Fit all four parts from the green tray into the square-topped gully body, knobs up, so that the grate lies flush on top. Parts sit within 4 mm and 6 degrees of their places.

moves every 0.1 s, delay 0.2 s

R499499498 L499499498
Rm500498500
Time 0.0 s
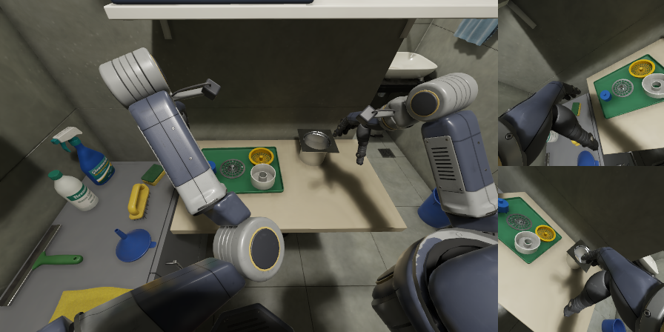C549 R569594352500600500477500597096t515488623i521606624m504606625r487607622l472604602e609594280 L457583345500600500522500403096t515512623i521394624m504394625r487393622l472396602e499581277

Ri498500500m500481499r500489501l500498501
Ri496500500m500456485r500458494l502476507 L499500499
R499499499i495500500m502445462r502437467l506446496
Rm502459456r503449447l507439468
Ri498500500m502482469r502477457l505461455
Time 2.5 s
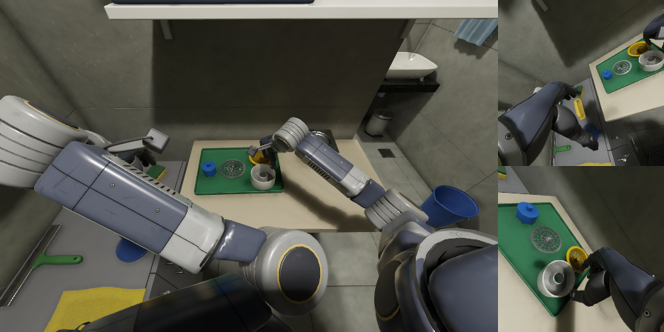C549 R516634374510599504462500593027t515517625i515576626m506543574r490540566l478539560e583603303 L445583311500600500522500403096t515512623i521394624m504394625r487393622l472396602e510569267

hold
hold
hold
hold
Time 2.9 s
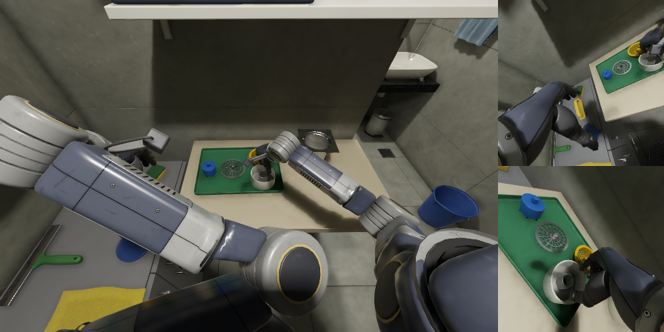C549 R514643375510599504461500592027t515517624i515576626m506543575r490540566l478539560e581606301 L445583311500600500522500403096t515512623i521394624m504394625r487393622l472396602e510569267

hold
hold
R498498498 L498499498
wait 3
R499507498
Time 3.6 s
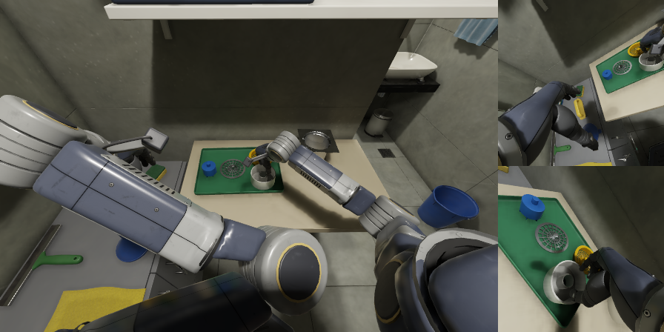C549 R514642374510599504461500592027t515517624i515576626m506543575r490540566l478539560e581606301 L444583311500600500523500403096t515512623i521394624m504394625r487393622l472396602e510569267

R499514498
R499519498
R499519499
R499517499
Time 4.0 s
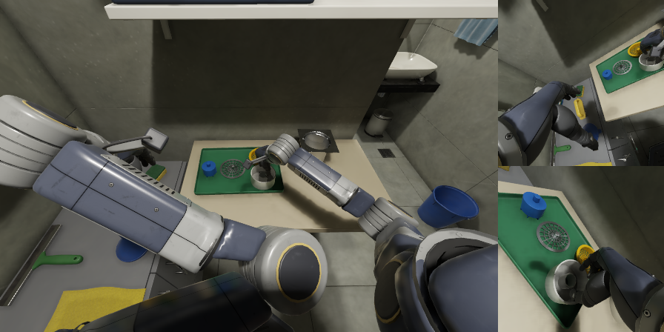C549 R513647374510599504461500592027t515517624i515576626m506543575r490540566l478539560e580609300 L444583311500600500523500403096t515512623i521394624m504394625r487393622l472396602e510569267

R499513499
R499508498
hold
R500499499
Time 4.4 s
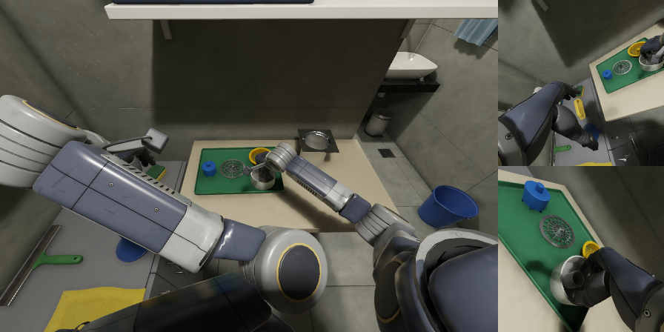C549 R513654374510599504461500592027t515517624i515576626m506543575r490540566l478539560e579611298 L444583311500600500523500403096t515512623i521394624m504394625r487393622l472396602e510569267

hold
Rt500504501i500495500
Rt500505501i500494500
Rt500505500i500494500
Rt500506500i500494500
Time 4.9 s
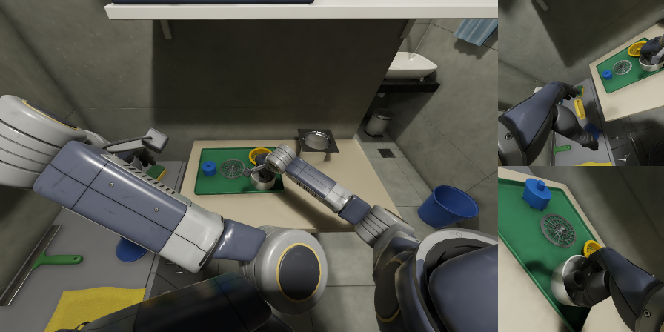C549 R513654374510599504461500592023t515520625i515573626m506543575r490540566l478539560e579611297 L444583311500600500523500403096t515512623i521394624m504394625r487393622l472396602e510569267

Rt500506500i500493500
Rt500501500i500498500
Rt500506498i501492498m500500499r500500499l501500499
Rt501512497i502487496m500500497r500500497l501500497
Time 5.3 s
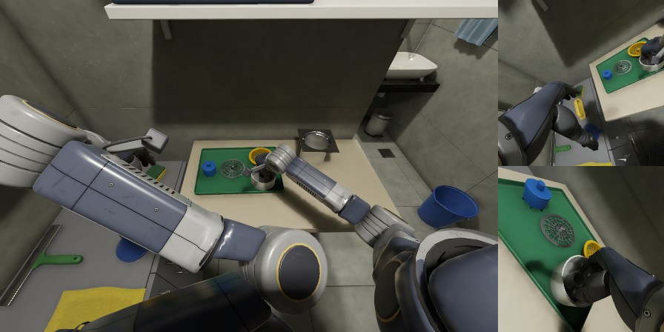C549 R513654374510599504461500592018t515523625i515569626m506543575r490540566l478539560e579611298 L444583311500600500523500403096t515512623i521394624m504394625r487393622l472396602e510569267

R500498499t501517496i502483495
R500487499i502485496m500500497r500500497l501500497e503493506
R501474500t502518496i502484496m500500497r500500497l501500497e505488510
R506463503500501500500m500500497r500500497e505485512
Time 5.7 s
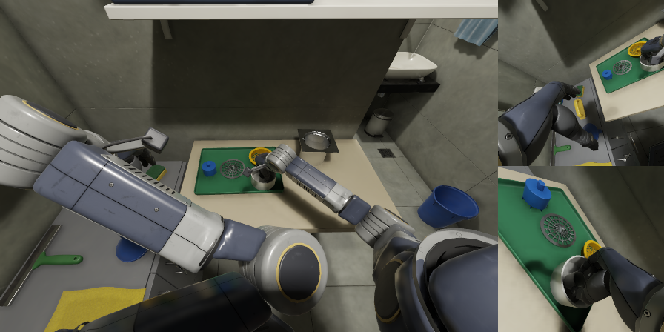C549 R514652374510599504461500592017t515523624i515567625m506544572r490540563l479539557e580610298 L444583311500600500523500403096t515512623i521394624m504394625r487393622l472396602e510569267

R512456506500503500500m500500497r500500497l500500498e507482512
R520457511500504500500m500500497r500500497l500500498
R528462516500504500500
R535468520500505500500m500500497r500501498l500501498
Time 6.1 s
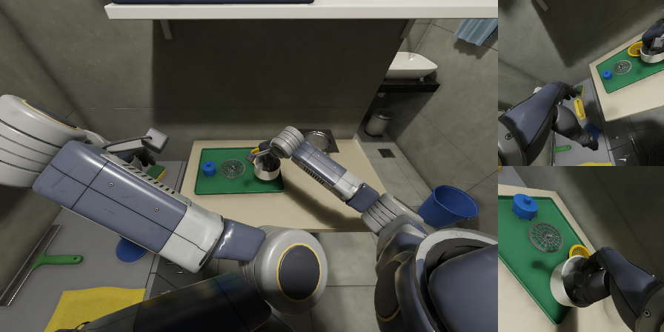C549 R519635378510599504465500594017t515524625i515568626m506544568r490540560l479539554e583603303 L444583311500600500522500403096t515512623i521394624m504394625r487393622l472396602e510569267

R538474522500506500500
R540480523500506500500m500500497r500501498e511483504
R542484524500506500500e510483504
R543488524500506499500m500501498r500501499l500501499e508486503
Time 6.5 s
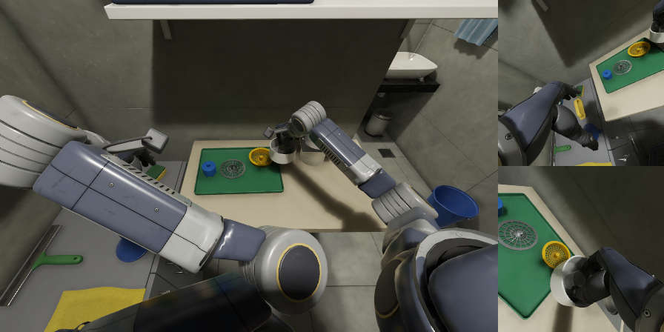C549 R535624388510599503472500596017t515524625i515568626m506544565r490541558l479540552e588596305 L444583311500600500522500403096t515512623i521394624m504394625r487393622l472396602e510569267

R543492524500506499500e505488504 L499500498
R543496525500505500500e504488504
R543499525501505500500r499501499l500501499
R542503524501505500500
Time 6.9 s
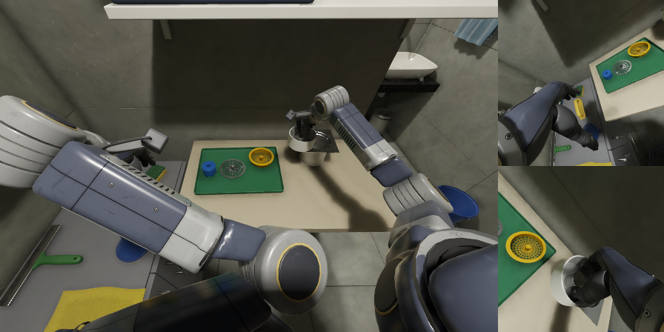C549 R552620398510599502480501598017t515524625i515568626m506545563r490541557l478541551e590591306 L444583311500600500523500403096t515512623i521394624m504394625r487393622l472396602e510569267

R538508521
R527511515501502499500
R517513509
R507508503
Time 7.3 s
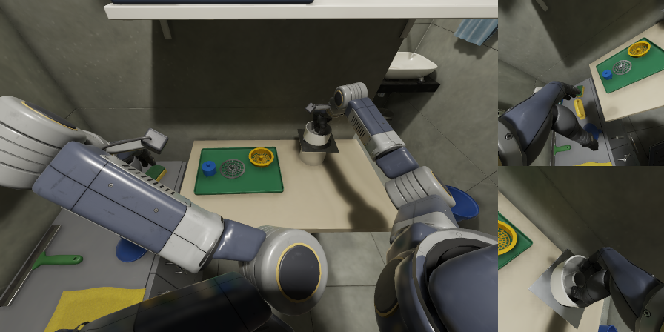C549 R571624409510599501486500599017t515524625i515568626m506545563r490542556l478542551e589587308 L444583311500600500522500403096t515512623i521394624m504394625r487393622l472396602e510569267

R501502499500500500500
hold
hold
hold
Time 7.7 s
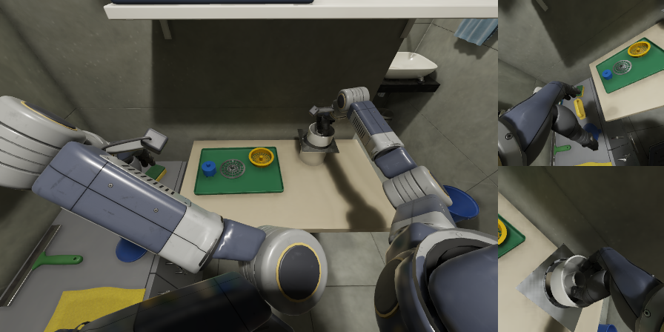C549 R573626410510599501486500599017t515524625i515568626m506545563r490542556l478542551e589588308 L444583311500600500523500403096t515512623i521394624m504394625r487393622l472396602e510569267

hold
R497502500
R496507500
R497512500
R499516499
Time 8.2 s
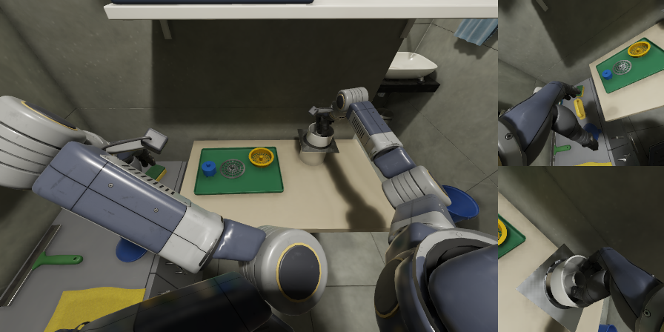C549 R572627410510599501486500599017t515524625i515568626m506545563r490542556l478542551e589588309 L444583311500600500523500403096t515512623i521394624m504394625r487393622l472396602e510569267

R500519498
R499521498
R499521499e497505499
R499521498
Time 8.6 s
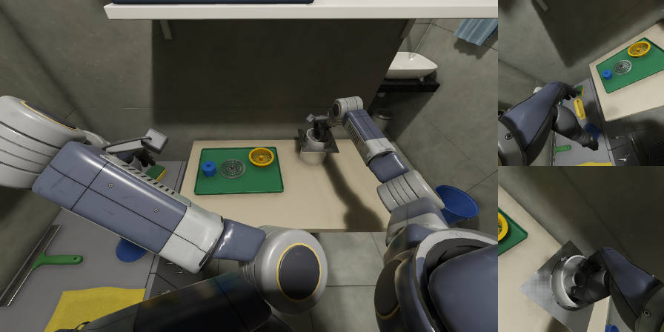C549 R572635410510599501486500599017t515524625i515568626m506545563r490542556l478542551e587591308 L444583311500600500523500403096t515512623i521394624m504394625r487393622l472396602e510569267

R499521498
R499521499
R499519499
R499517498
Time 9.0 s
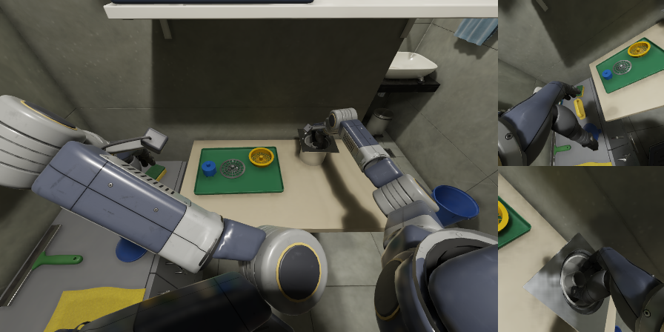C549 R572647410510599501486500599017t515524625i515568626m506545563r490542556l478542551e585595307 L444583311500600500523500403096t515512623i521394624m504394625r487393622l472396602e510569267

R499513498
R499509498
R500504498
hold
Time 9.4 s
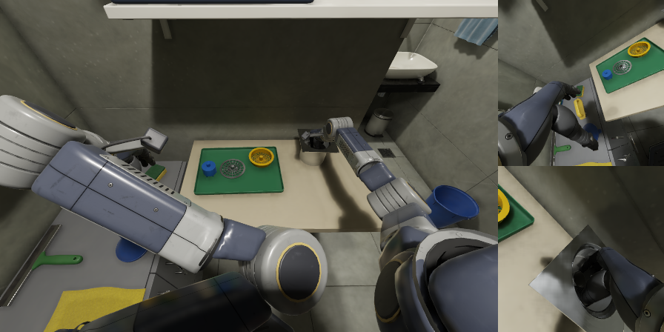C549 R572653410510599501486500599017t515524625i515568626m506545563r490542556l478542551e584597307 L444583311500600500523500403096t515512623i521394624m504394625r487393622l472396602e510569267

R499499499
hold
Rt501513497i502488497r500501500
Rt500504499i500496499
R499498498t500499500i500501500r500499500
Rt500498500i500502500r500499500
R500496499t500497500i500503500
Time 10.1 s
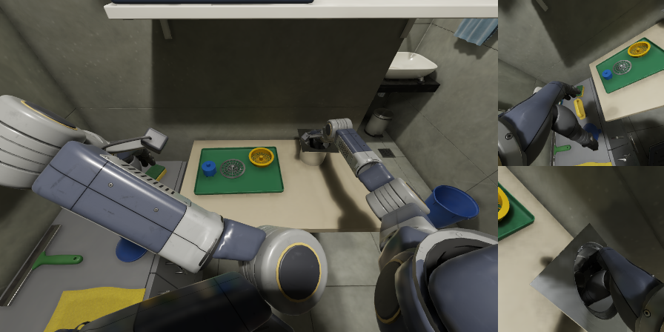C549 R572653411510599501486500599018t515523625i515568626m506545563r490543556l478542551e583597307 L444583311500600500523500403096t515512623i521394624m504394625r487393622l472396602e510569267

R500485499t500496500i500504500
R499471499t500496500i500505500m500499505r500499502l500498504
R499460498t500499500i500503500m500498507r500499506l500499503
R498456497m500498508r500499505l501498506e509483504
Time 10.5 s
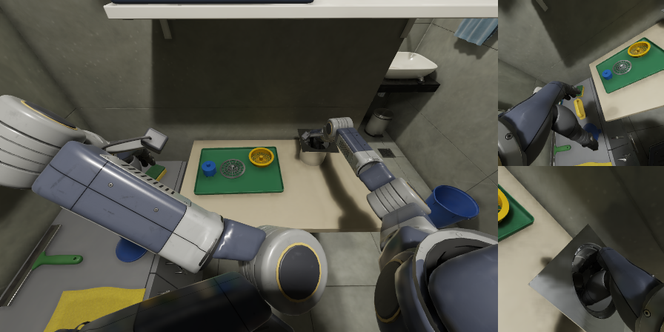C549 R572649410510599501486500599024t515519625i515573626m506545563r490542556l478542551e585595307 L444583311500600499522500403096t515512623i521394624m504394625r487393622l472396602e510569267

R491463497m500500506l501499503e506485504
R480475495500499500500m500501504r500501504l500500502e501492504
R465485491500497500500m500501503l500500502e496499504
R452489489500496500500e492502504
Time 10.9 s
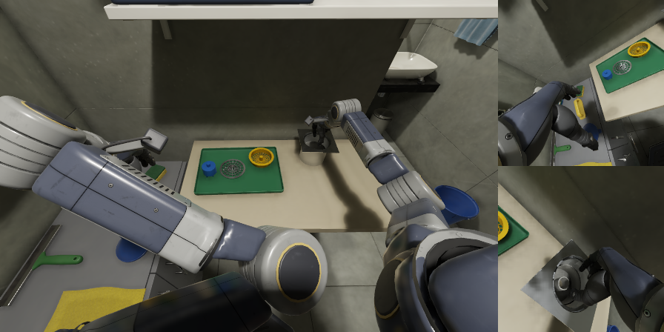C549 R569633410510599501486500599024t515519625i515575626m506543572r490540561l478539556e587591308 L444583311500600500523500403096t515512623i521394624m504394625r487393622l472396602e510569267

R446494487500495500500r500500502e489503506
R444496487500494500500l501500502
R445497487500494500500r500499501
R445498487500493500500
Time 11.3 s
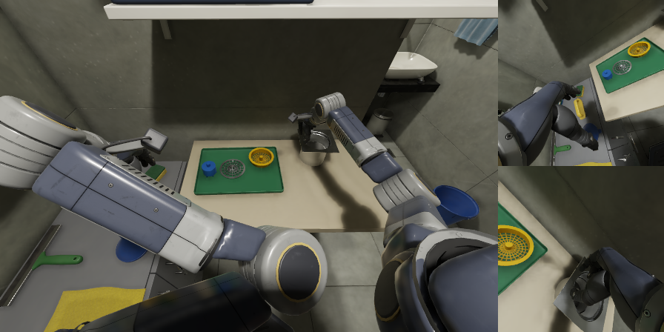C549 R549630405510599502480500598025t515519625i515575626m506543574r490541565l478539558e584592310 L444583311500600499523500403096t515512623i521394624m504394625r487393622l472396602e510569267

R445500487499492500500e482500509
R445500487500492500500e480498511
R445500487500492500500e478498510
R445501487500492500500e476499510
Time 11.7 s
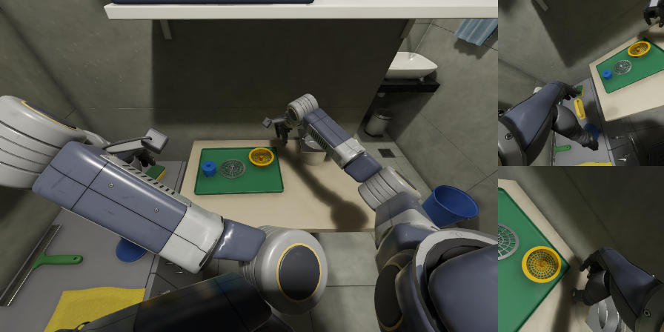C549 R525629400510599503469500595025t515519625i515575626m506543574r490540566l479540559e576592314 L444583311500600500523500403096t515512623i521394624m504394625r487393622l472396602e510569267

R445502487500493500500e474499509
R445503487500493500500e472498509
R445503487500492501500e470497509
R446504487500492501500e468497507
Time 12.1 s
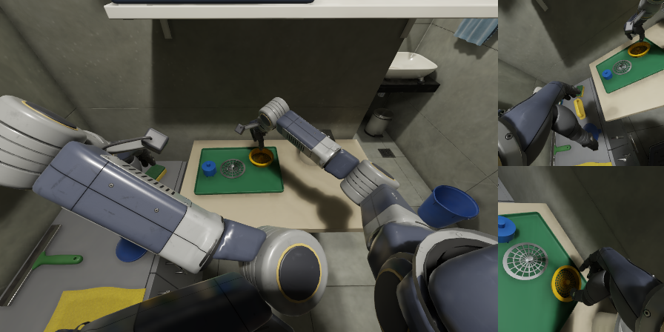C549 R501630395510599504458500591025t515519625i515575626m506543574r490540566l479540559e564592318 L444583311500600500523500403096t515512623i521394624m504394625r487393622l472396602e510569267

R446505487500494500500e465496506
R446507487501495500500e463496505
R447509487501495500500e462496502
R451510488500495500500e462496499
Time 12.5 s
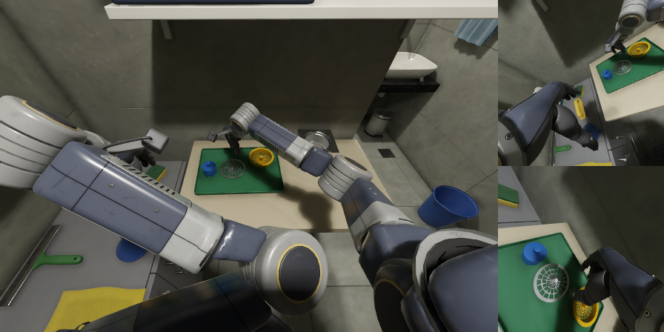C549 R481632390509599505450501587025t515519625i515575626m506543574r490540566l479540559e554591320 L445583311500600500522500403096t515512623i521394624m504394625r487393622l472396602e510569267

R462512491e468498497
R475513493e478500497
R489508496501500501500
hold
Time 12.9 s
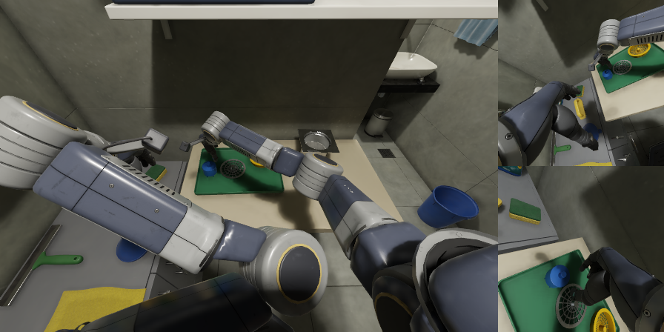C549 R460637385509599505444501583025t515519625i515575626m506543574r490540566l479540559e538589320 L445583311500600500523500403096t515512623i521394624m504394625r487393622l472396602e511569267

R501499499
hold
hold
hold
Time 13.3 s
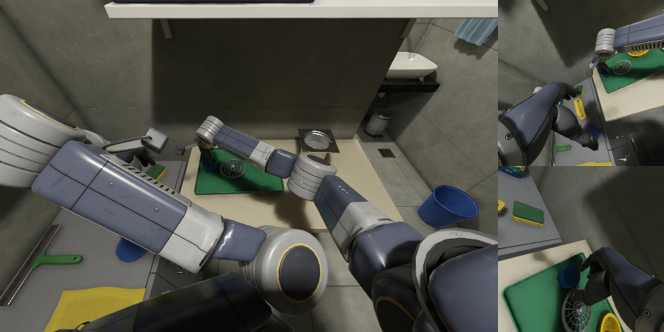C549 R457639385508599506445500583025t515519625i515575626m506543574r490540566l479540559e536589320 L445583311500600500523500403096t515512623i521394624m504394625r487393622l472396602e510569267

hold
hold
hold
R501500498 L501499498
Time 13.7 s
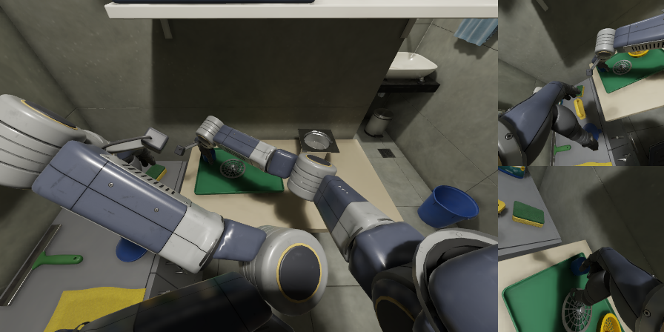C549 R457639385508599506444500583025t515519625i515575626m506543574r490540566l479540559e536589320 L445583311500600500522500403096t515512623i521394624m504394625r487393622l472396602e510569267

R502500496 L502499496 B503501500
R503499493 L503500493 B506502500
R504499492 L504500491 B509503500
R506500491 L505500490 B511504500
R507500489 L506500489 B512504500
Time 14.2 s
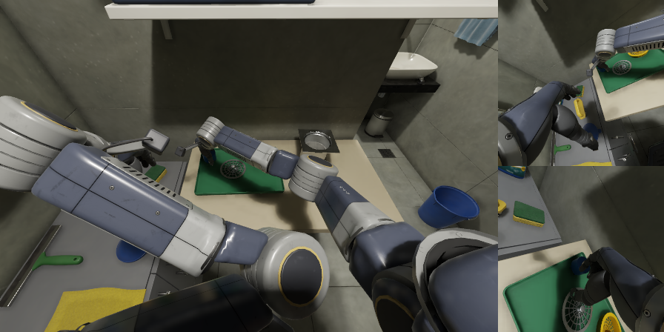C548 R458639383508599506444500583025t515519625i515575626m506543574r490540566l479540559e538591321 L445583310500600500523500403096t515512623i521394624m504394625r487393622l472396602e511570266

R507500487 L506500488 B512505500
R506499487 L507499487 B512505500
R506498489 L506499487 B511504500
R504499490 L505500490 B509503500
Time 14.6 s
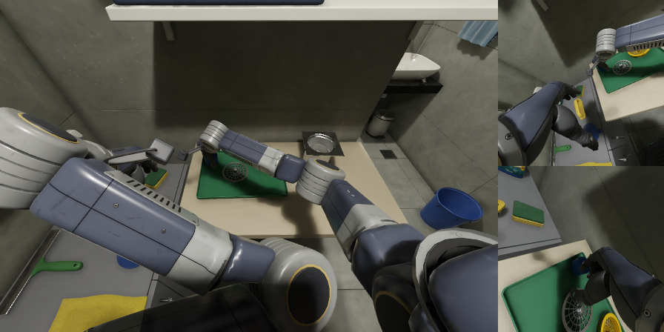C549 R461640379508599506444500583025t515519625i515575626m506543574r490540566l479540559e542593319 L448583305500600500523500403096t515512623i521394624m504394625r487393622l472396602e513571262

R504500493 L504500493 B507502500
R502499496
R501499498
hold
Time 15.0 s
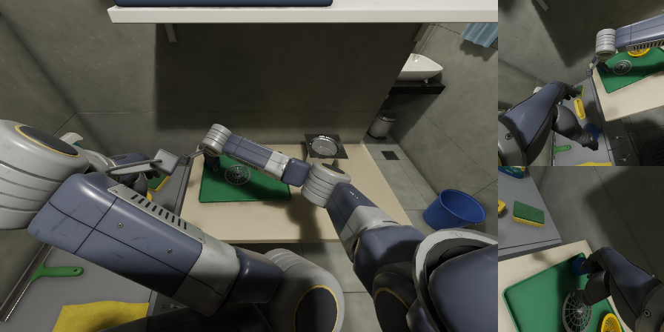C549 R463639375508599506445500583025t515519625i515575626m506543574r490540566l479540559e546595318 L451583301500600500523500403096t515512623i521394624m504394625r487393622l472396602e514573258

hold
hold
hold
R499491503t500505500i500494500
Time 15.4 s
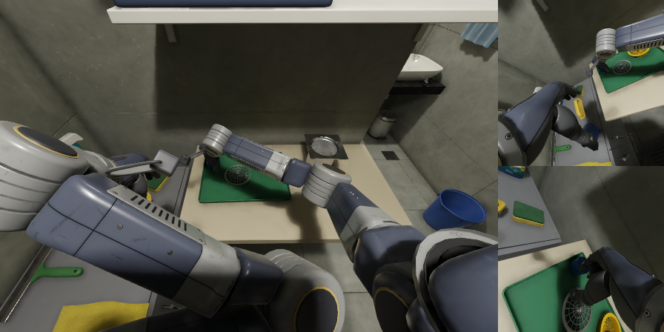C548 R463639375508599506444500583025t515519625i515575626m506543574r490540566l479540559e546595318 L450582302500600500522500403096t515512623i521394624m504394625r487393622l472396602e514573259

R498484508t500506500i500493500
R496485518t500502500i500497500
R495492528t500506499i500494499
R494501533t500502500i500499500
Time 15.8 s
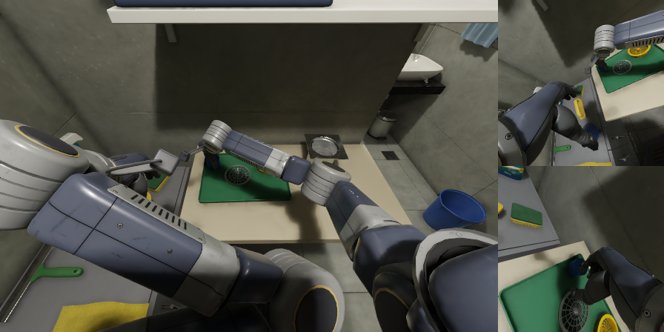C549 R463636377508599506444500583019t515523625i515571626m506543574r490540566l479540559e545593319 L450583302500600499523500403096t515512623i521394624m504394625r487393622l472396602e514573258

R494511532t500501500i500499500
R495521525i500501500
R497527516
R498525507
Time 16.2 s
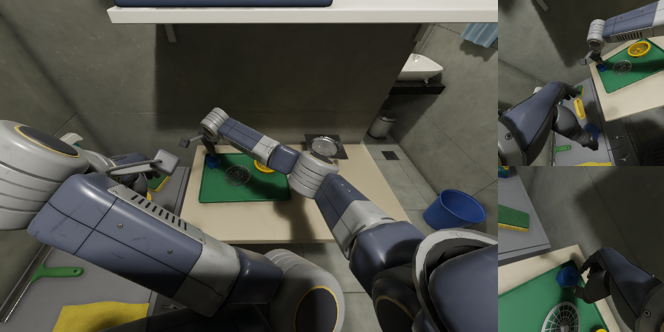C549 R460637391509599505444500583015t515526624i515568626m506543574r490540566l479540559e535587320 L450583302500600500523500403096t515512623i521394624m504394625r487393622l472396602e514573259

R500519501
R500510499
hold
R500500498
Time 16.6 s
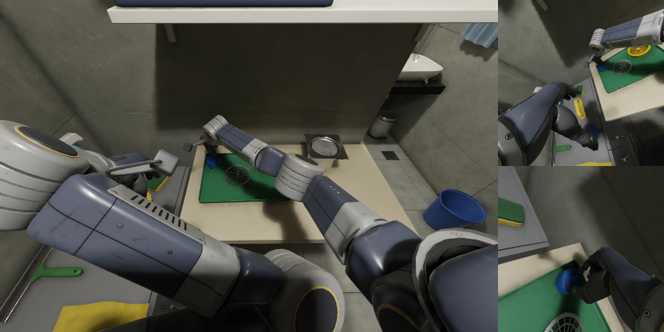C549 R459647395508599506444500583015t515525624i515568625m506543574r490540566l479540559e528588318 L450583302500600500523500403096t515512623i521394624m504394625r487393622l472396602e514573258

hold
Rt500505500i500496500
Ri500495500
Rt500505500i500495500
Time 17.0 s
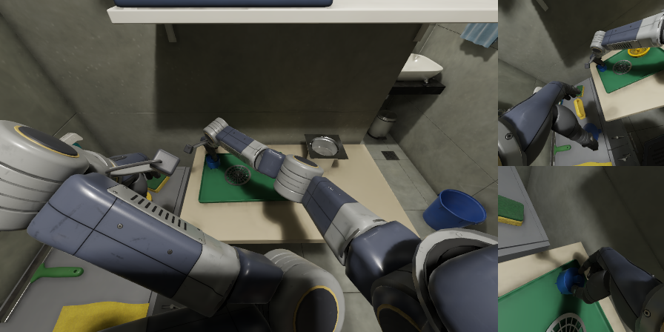C549 R459648395508599506444500583015t515525624i515568625m506543574r490540566l479540559e528588318 L450583302500600500523500403096t515512623i521394624m504394625r487393622l472396602e514573259

Rt500505500i500494500
Rt500505500i500494500
Rt500505500i501494500
Rt500500499i501493500
